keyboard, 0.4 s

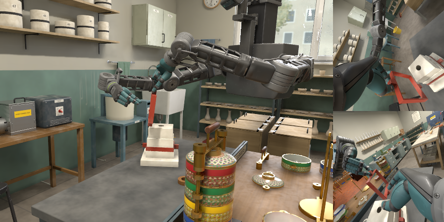R -123 166 1139, 88 45 -13, -14 -1 -99, 23, tips 15 20 124, 15 73 125, 6 43 74, -10 40 66. L -46 101 1059, -55 84 -2, 7 2 -100, 2, tips 15 -35 124, 16 -59 125, 7 -45 63, -10 -43 56. Base. Camera 424, 1 18 98, 100 -3 0

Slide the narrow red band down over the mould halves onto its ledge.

R> d43 f31 s13 k1 q3 l8 x1 L> d42 r17 w50 e6 x2
